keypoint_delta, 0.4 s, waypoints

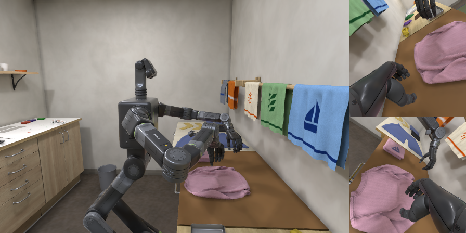R 196 429 1043, 4 100 -1, 38 -1 92, 42, tips 15 18 124, 21 76 126, 4 76 125, -13 76 122, -28 78 109. L 376 465 1330, 3 100 -8, -29 9 95, 51, tips 15 -14 124, 21 -80 126, 4 -80 125, -12 -81 122, -28 -83 109. Base. Camera 1390, 0 18 98, 100 1 0

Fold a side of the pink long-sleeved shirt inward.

R504538653493493485478504480t500500500i500498500m500499500r500500500l500500500 L500500500499500505502500497t500501500i500500500m500500500r500500500l500499500 B500500500
